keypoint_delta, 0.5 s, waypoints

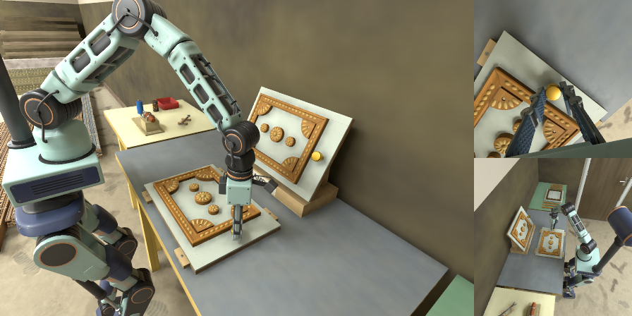R 21 519 515, 1 100 1, -3 1 -100, 32. Base. Camera 558, 2 49 87, 100 -4 0

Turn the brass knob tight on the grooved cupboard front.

R500499501470500505530500498 B500500500
